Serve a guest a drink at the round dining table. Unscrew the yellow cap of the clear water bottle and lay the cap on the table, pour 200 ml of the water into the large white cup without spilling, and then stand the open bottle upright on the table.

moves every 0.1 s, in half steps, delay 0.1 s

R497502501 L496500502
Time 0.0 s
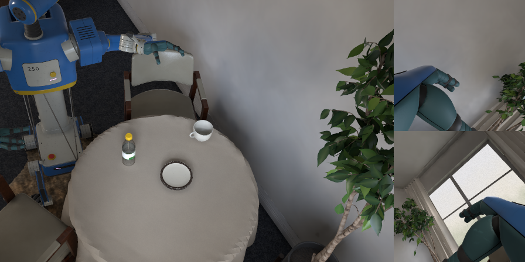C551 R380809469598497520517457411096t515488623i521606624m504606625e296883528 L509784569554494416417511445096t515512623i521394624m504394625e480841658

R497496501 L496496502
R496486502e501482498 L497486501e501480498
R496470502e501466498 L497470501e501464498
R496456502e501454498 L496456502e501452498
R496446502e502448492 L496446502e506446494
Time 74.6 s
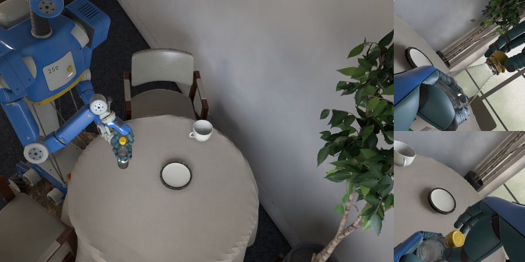C551 R464866516501600500592500460043t515517624i521576626m504575626e378860490 L463891506496487401400494505002t515463620i522441621m504452613e397872618

Rt500507500i500494500m500494500
Rt500506500m500495500
Rt500506500i500494500m500495500
Rt500505500i500494500m500494500
Ri500494500
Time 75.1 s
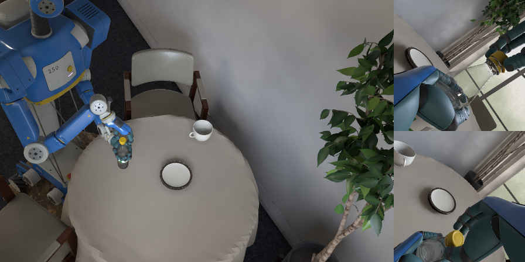C551 R464866516500600500592500460032t515523624i521570626m504570625e378859490 L463891506496487401400494505002t515463620i522441621m504452613e397872618

Rt500504500i500494500m500494500
Rt500499500i500494500m500499500
Rt501505499i500496499m500498499
Rt501513497i500493497m500496498
Rt502518496i499491497m500495498
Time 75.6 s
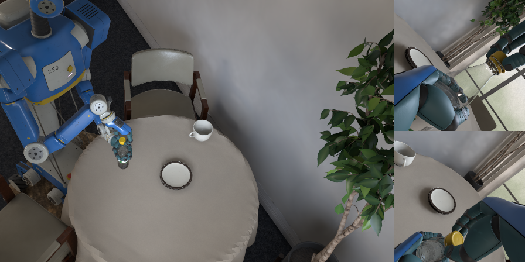C551 R464866516501600500592500460026t515524625i521564626m504566626e378859490 L463891506496487401400494505002t515463620i522441621m504452613e397872618

Rt501514497i499493498
Ri499492498m500494498
hold
hold
R497502501500478500500 L497500501502508501500
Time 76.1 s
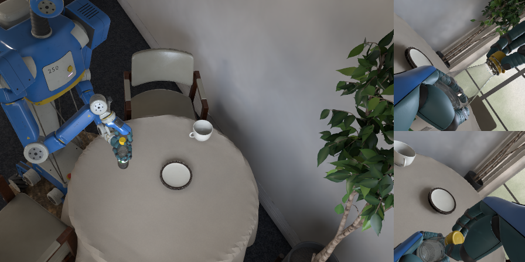C551 R464866516500600500592500460024t515526624i521564625m503566625e378860490 L463891506496487401400494505002t515463620i522441621m504452613e397872618

R497502501500450500500 L495500501502516501500
R498502499500422500500 L493500500500524500500
R497502498500402500500t500515496i500491497 L493500500500530500500
R497502498500392500500t499517495i500490497m501494498 L492500502501534498500
R498500499501390498500t499519495i500489497 L493500503501534498500
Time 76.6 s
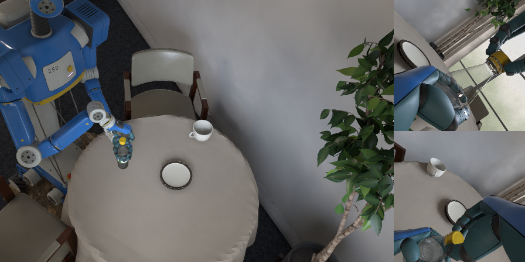C551 R464866516500600500598500518023t516526624i521564625m503565625e373853477 L461891507478487403403493523002t515463620i522441621m504452613e414873628

R499500502501390498500 L492500505501534498500
R500500500500390500500e544452473 L492500505501534498500
R498500499500388500500 L492500505501534498500t506467483
R499500502502388501500 L492500505501534498500
R499502502502390501500 L491500507501532498500
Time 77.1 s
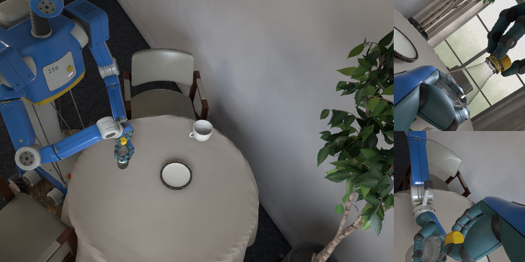C551 R464866516500600499541500591023t516526625i522563625m504565625e384841470 L459891508450486414414493551002t516463620i522441621m504452613e439868633

R499500502500388500500 L492500505502532497500
R499500502500388500500 L491500504502534497500
R498500503500388500500e590422521 L491500504500534496500
R498502503498388499500e588394513 L492502505500534496500
R497500501498392499500t498519494i499489496e583382517 L492500505502532497500
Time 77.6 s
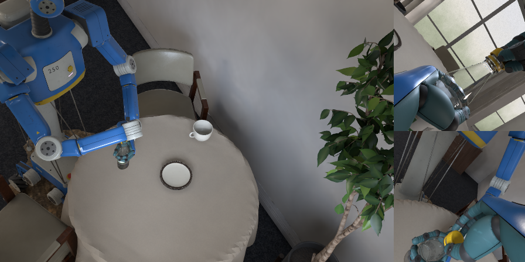C551 R464866517500600501448499585023t516526625i522564626m504565625e406823474 L457891510427485433433493574002t516463620i522442621m504451613e458860629

R497500498498410499500e568394522 L493500503502526497500
R496498500500430500500e550420525 L493500500502520497500
R496500500500460500500 L494500499502512497500
hold
R496502500498496499500
